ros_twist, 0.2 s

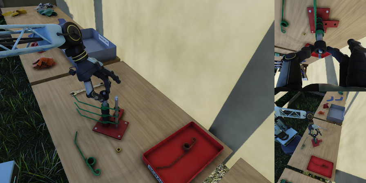R 615 270 227, 41 -24 -88, 61 79 7, 36, tips 0 -31 176, 30 95 176, 0 28 178, -30 94 177. Base. Camera 535 -294 716, 30 71 -64, 94 -33 9

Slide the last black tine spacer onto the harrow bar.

twist: {linear: {x: 0.000, y: 0.001, z: -0.128}, angular: {x: 0.00, y: 0.00, z: 0.00}}
gripper: {position: 0.021}
thumb: {thumb_x: 0.000, thumb_y: 0.000, thumb_z: 0.000}
index: {index_x: 0.000, index_y: 0.000, index_z: 0.000}
middle: {middle_x: 0.000, middle_y: 0.000, middle_z: 0.000}
ring: {ring_x: 0.000, ring_y: 0.000, ring_z: 0.000}
cmd_vel: {linear: {x: 0.000, y: 0.000}, angular: {z: 0.00}}
